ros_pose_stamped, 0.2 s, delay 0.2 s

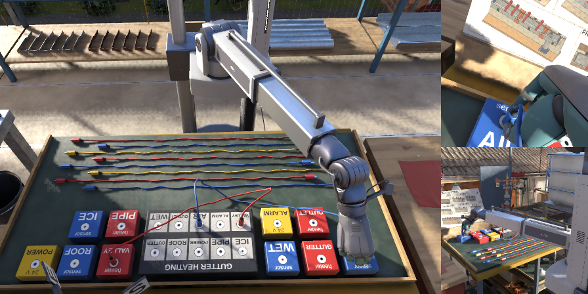R 867 307 72, 8 27 -96, 98 -18 3, 0, tips 12 34 121, 17 61 122, 7 35 80, -8 30 72, -18 31 65. Base. Camera 1139 -63 849, -64 4 -77, 6 100 0
pose: {position: {x: 0.8671, y: 0.3071, z: 0.0720}, orientation: {x: -0.759, y: -0.635, z: -0.121, w: 0.080}}
gripper: {position: 0.0000}
thumb: {thumb_x: 0.0122, thumb_y: 0.0344, thumb_z: 0.1213}
index: {index_x: 0.0169, index_y: 0.0610, index_z: 0.1221}
middle: {middle_x: 0.0067, middle_y: 0.0350, middle_z: 0.0802}
ring: {ring_x: -0.0080, ring_y: 0.0298, ring_z: 0.0721}
little: {little_x: -0.0178, little_y: 0.0312, little_z: 0.0650}
base: {forward: 0.0000, left: 0.0000, turn_left: 0.000}

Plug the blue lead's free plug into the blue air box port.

pose: {position: {x: 0.8575, y: 0.2667, z: 0.1311}, orientation: {x: -0.756, y: -0.639, z: -0.119, w: 0.076}}
gripper: {position: 0.0110}
thumb: {thumb_x: 0.0163, thumb_y: 0.0266, thumb_z: 0.1220}
index: {index_x: 0.0152, index_y: 0.0665, index_z: 0.1225}
middle: {middle_x: 0.0066, middle_y: 0.0359, middle_z: 0.0860}
ring: {ring_x: -0.0090, ring_y: 0.0308, ring_z: 0.0781}
little: {little_x: -0.0181, little_y: 0.0326, little_z: 0.0708}
base: {forward: -0.0001, left: -0.0001, turn_left: 0.000}
